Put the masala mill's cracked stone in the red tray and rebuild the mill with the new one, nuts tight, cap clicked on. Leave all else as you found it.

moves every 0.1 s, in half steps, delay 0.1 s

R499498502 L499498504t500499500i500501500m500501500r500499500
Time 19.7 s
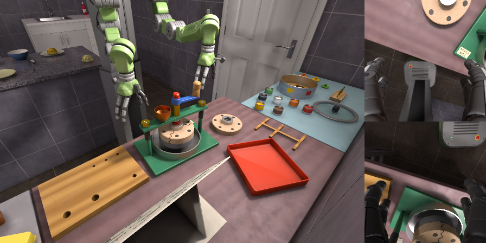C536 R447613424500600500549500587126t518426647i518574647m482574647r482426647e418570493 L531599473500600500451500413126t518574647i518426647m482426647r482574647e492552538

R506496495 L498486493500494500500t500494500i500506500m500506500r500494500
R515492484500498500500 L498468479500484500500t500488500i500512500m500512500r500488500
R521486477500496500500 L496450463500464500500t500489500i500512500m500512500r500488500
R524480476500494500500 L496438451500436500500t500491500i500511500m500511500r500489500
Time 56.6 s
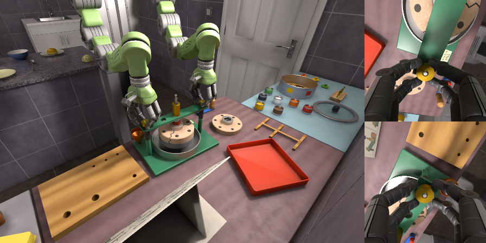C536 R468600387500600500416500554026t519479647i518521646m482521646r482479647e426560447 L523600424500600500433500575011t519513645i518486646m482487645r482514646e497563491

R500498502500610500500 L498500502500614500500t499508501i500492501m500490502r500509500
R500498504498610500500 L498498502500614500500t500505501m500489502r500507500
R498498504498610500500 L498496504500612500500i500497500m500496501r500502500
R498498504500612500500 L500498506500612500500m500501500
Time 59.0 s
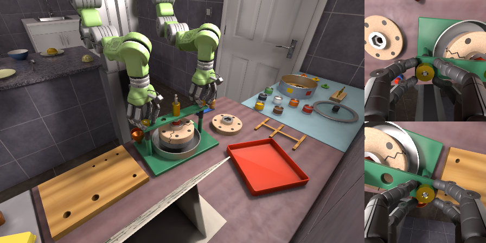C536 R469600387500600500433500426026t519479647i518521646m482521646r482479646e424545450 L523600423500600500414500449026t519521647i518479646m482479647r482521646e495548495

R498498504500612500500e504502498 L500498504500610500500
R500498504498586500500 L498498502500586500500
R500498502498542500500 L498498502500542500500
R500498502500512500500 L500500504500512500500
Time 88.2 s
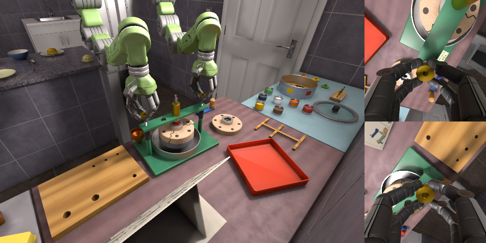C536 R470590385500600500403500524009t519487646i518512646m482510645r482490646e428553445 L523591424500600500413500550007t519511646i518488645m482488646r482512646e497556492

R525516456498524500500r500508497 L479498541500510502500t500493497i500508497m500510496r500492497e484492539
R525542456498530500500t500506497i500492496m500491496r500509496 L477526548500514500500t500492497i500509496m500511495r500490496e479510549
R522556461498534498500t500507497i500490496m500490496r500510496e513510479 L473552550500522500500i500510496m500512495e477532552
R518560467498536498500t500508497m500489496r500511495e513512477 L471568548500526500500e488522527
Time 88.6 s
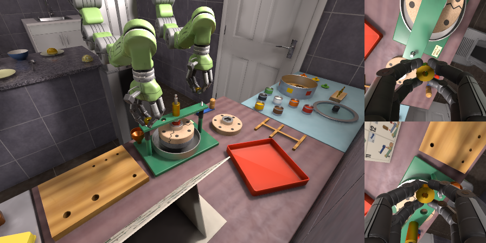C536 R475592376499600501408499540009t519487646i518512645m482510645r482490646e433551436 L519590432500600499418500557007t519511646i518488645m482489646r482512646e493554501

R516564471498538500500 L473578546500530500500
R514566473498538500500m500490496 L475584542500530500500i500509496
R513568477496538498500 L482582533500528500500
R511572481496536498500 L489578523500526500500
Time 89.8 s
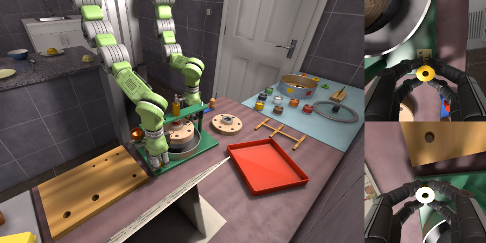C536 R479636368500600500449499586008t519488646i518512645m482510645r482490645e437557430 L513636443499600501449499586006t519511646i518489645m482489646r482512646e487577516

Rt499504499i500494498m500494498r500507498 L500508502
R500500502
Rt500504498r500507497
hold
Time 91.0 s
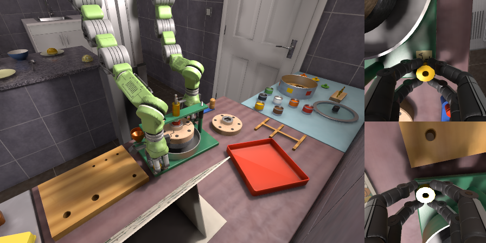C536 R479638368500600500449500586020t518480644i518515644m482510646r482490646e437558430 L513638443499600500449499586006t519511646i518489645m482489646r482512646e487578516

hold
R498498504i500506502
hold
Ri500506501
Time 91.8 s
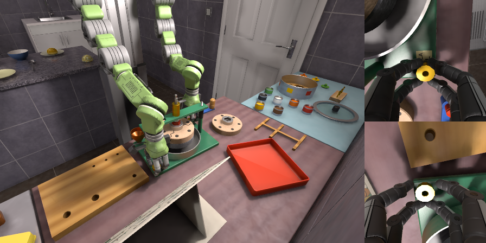C536 R479638368500600500449500586036t518474646i518526646m482507644r482493645e437558430 L513638443499600500449499586009t519513646i518488645m482489645r482512646e487578516

Ri500505500 Lt500504499i500498500
Ri500505500 Li500498499m500507497
Lt499505500i500498500r500493497
Ri500505500 Lt500507501i500498499
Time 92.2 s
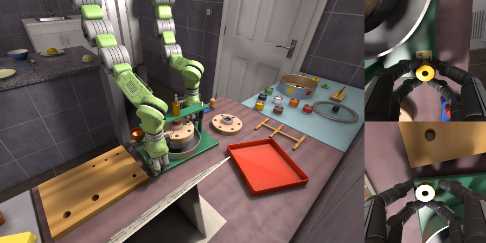C536 R479638368500600500449500586040t518474646i518530646m482507644r482493645e437558430 L513638443499600500449499586015t519517645i518486645m482489646r482511645e487578516

Ri500505500
Ri500505500
Ri500505500 Lt500503501i500496501
Li500495501
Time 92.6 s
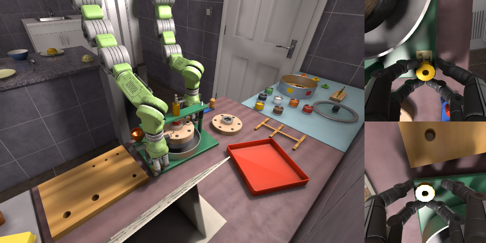C536 R479638368500600500449500586045t518474646i518535646m482507644r482493645e437558430 L513638443499600500449499586024t519523645i518483644m482492644r482509644e487578516

Ri500502501 Li500494502
Ri500498501 Li500495501
Ri500497501 Lt500501500i500495501
Ri500488500m500516502r500484501 Lt499499500i500498501m500483502r500517503
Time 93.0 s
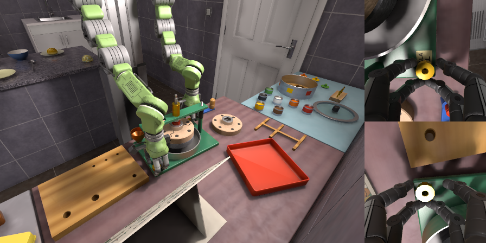C536 R479638368500600500449500586047t518474646i518537647m482507644r482493645e437558430 L513638443499600500449499586032t519525646i518477646m482493644r482507644e487578516

Rt500496500i500491499m500524502r500476501 Lt499504500i500495501m500478502r500522503
Ri500492499r500478502 Lm500480502
Rr500487501 Lm500489501
Ri500501500m500507500 Li500498500
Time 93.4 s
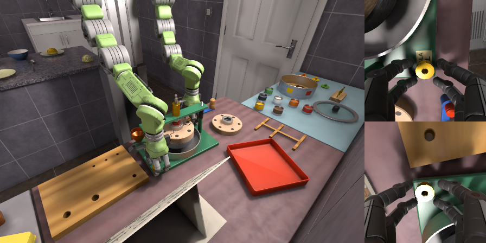C536 R479638368500600500449500586041t518471646i518528646m482527646r482472647e437558430 L513638443499600500449499586040t518528646i518472647m482474646r482527646e487578516

Rt500499500i500502500
Ri500503500m500504500
hold
Rm500502501
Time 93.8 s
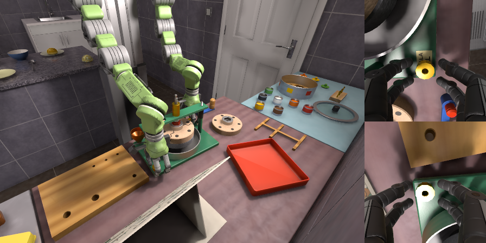C536 R479638368500600500449500586044t518470646i518529646m482531646r482470647e437558430 L513638443499600500449499586042t518529646i518471647m482472647r482529647e487578516

R498496502 L500496502
R498494502
Rm500499500
Rm500498500
hold
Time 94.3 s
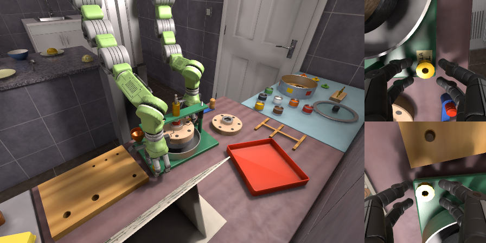C536 R479638368500600500449500586045t518469646i518530646m482532647r482470647e437558430 L513637443499600500449499586042t518529646i518471647m482472647r482529647e487578516

hold
R500474504t500494501i500506501m500505500r500494500 L500476504
R502450502t500494501 L500454506
R513426491502500496500t500495500i500505500 L503442518500496498500
R525414482504500494500e514456473 L508440532500492500500
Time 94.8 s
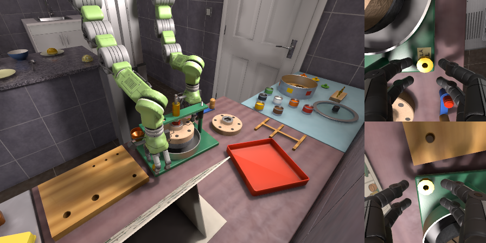C536 R480629367501600500449500586055t518464647i518535647m482536647r482465647e436556430 L513629444500600500448500586042t518529646i518471647m482472647r482529647e486576517

R533410478505498492500e520444467 L519440545500488500500
R533418480507498490500i500501500 L531442552500484500500
R526424494507498488500 L547442551500478500500
R513432515507498488500 L559440548502476500500
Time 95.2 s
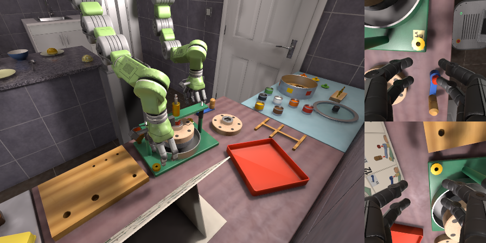C536 R487611363508600505448500586057t518463647i518536647m482536647r482464647e439546425 L520617454500600499438501579042t518529646i518471647m482472647r482529647e487573523

R500440536507498488500 L567440550502478500500
R491442553507498488500 L569446552502480498500
R482450571509498485500 L557460547502486498500
R477456582511496485500 L540474538502492500500
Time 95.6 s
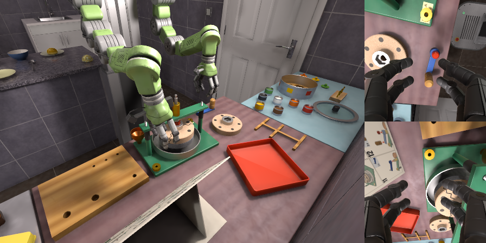C536 R487599373518598510447501585057t518463647i518536647m482536647r482464647e434549432 L534606464500600499428501569042t518529646i518471647m482472647r482529647e491567525

R479464583513496485500 L521486523
R485472581511498487500
R497486576509498489500
R510496571509496489500
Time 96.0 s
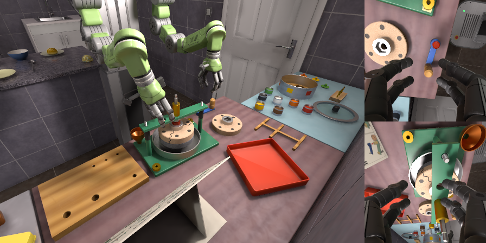C536 R484593390528595516446502584057t518463647i518536647m482536647r482464647e426553443 L536604467500600500427500568042t518529646i518471647m482472647r482529647e492566525

R526510566509496491500
R538520560508498494500
R541524546506500496500 L500498502
R538522532e508510505 Le498486502
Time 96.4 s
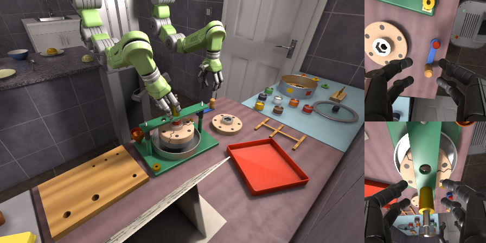C536 R491596402532592521445500583057t518463647i518536647m482536647r482464647e426557449 L537604467500600500427500568042t518529646i518471647m482472647r482529647e492566525

R523514519e510516503
R506504508500500498500e504512500
hold
hold
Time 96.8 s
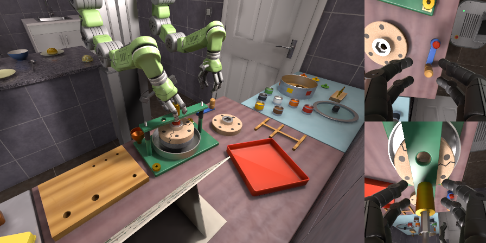C536 R495598404533592522445500583057t518463647i518536647m482536647r482464647e427559450 L537604467500600500427500568042t518529646i518471647m482472647r482529647e492565526

hold
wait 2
R498500500
hold
hold
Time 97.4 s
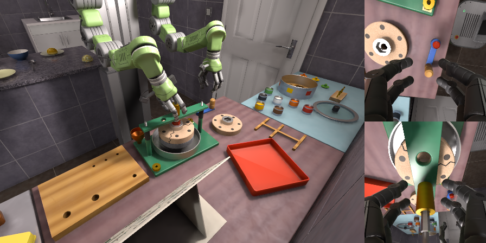C536 R495598404533592522445500583057t518463647i518536647m482536647r482464647e427559450 L537604467500600500427500568042t518529646i518471647m482472647r482529647e492565526

hold
R498516502500498500500
R500534502
R500536502500498500500
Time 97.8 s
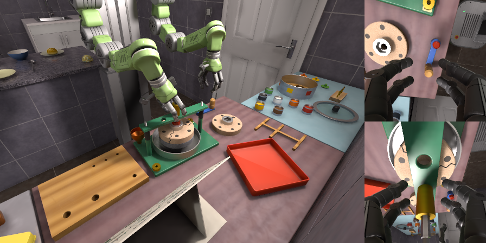C536 R494602404533592522444500583057t518463647i518536647m482536647r482464647e427560450 L537604467500600500427500568042t518529646i518471647m482472647r482529647e492565526

R500526502
R498514502498500500500
hold
hold
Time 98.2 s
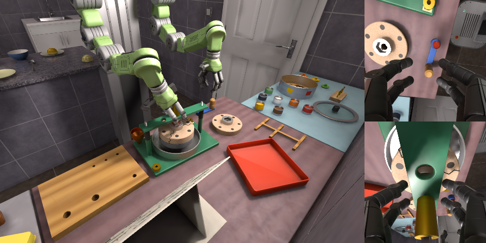C536 R495606404532592522443500582057t518463647i518536647m482536647r482464647e427562450 L537604466500600500427500568042t518529646i518471647m482472647r482529647e492565526

hold
Rt500503500i500497500m500497500r500503500
R500500502t500508500i500492500m500491500r500509500
Rt500512500i500488500m500488500r500512500
R498500502t500508500i500492500m500492500r500508500
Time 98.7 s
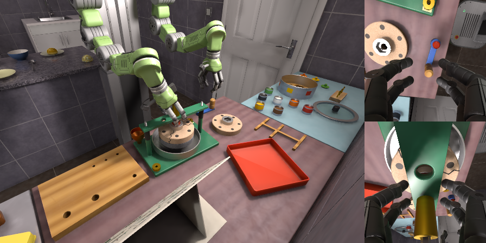C536 R495606404532592522443500582048t518468647i518532647m482532647r482469647e427562450 L537604467500600500427500568042t518529646i518471647m482472647r482529647e492565526

Rt500509498i500487497m500487497r500513497
Rt500517493i500474490m500472489r500527489
Rt500523490i500467485m500463483r500537483
Ri500472488r500536484
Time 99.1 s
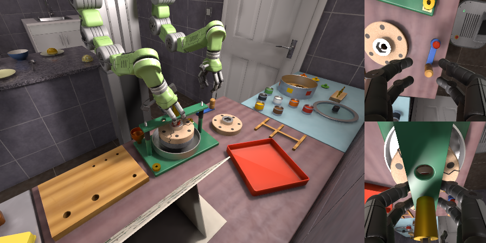C536 R495606404532592522443500582028t518477645i518521645m482527646r482474646e427563450 L537604467500600500427500568042t518529646i518471647m482472647r482529647e492565526

Rt500519493i500475489r500535485
Rt500518493m500466485
Ri500476490r500534485
hold
Rt500512496i500485494m500473490r500526490
Rt500510496i500487495m500475491r500524491
hold
Rt500512496i500483494m500473490r500526490
Rt500514495i500482493m500472489r500528489
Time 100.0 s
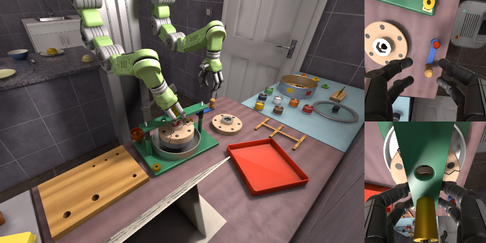C536 R495607404533592522443500582026t518478645i518520644m482526646r482474646e427563450 L537604466500600500427500568042t518529646i518471647m482472647r482529647e492565526

Rm500471489
hold
Rt500515495i500480492m500470488r500530488
R496494500t500517493i500477490m500466485r500533486
R496492500t500520492i500474488m500463483r500536484
Ri500474489
Rt500519493i500475489m500464484
Rm500465484r500535484
hold
R498488502t500518493i500476490m500466485r500534485
R498484502
R498478500
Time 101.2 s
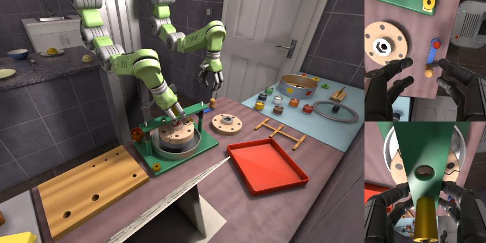C536 R495606404532592522443500582026t518478645i518520644m482527646r482474646e427563450 L537604466500600500427500568042t518529646i518471647m482472647r482529647e492565526

R496474502t500517494i500477491m500467486r500533486
R496474502
hold
Rt500516494i500478491
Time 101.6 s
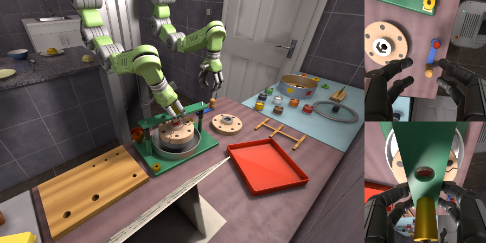C536 R495604404532592522443500582025t519478645i518520644m482527646r482474646e427561450 L537604466500600500427500568042t518529646i518471647m482472647r482529647e492565526

Ri500479492m500468487r500532487
Rt500515494
Ri500480492 Lt500504501i500496501m500496501r500504501
Lt500523502i500477502m500477502r500523502
Lt500549496i500451496m500450496r500549496
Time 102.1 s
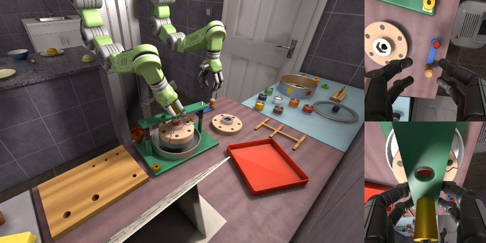C536 R495604404532592522443500582025t519478645i518520645m482527646r482474646e427561450 L537604466500600500427500568047t518531647i518469647m482469647r482531647e492565526

Lt500561483i500441486m500441486r500559486
Lt500547480i500448480m500448480r500552480
Lt500526484i500469483m500469483r500531483
hold
